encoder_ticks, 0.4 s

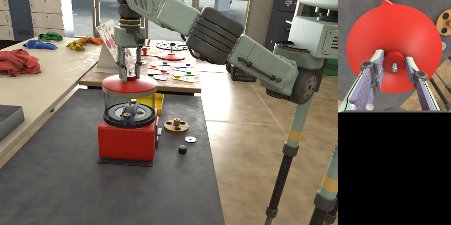R joints -43 113 79 95 -114 -98 1, 712 -82 280, 0 0 -100, -85 -53 0, 36. Torso joints 616. Base. Camera 568 794 554, 1 -91 -42, -100 -4 6
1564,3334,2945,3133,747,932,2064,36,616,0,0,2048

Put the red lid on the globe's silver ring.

1564,3334,2944,3132,748,930,2069,56,616,0,0,2048
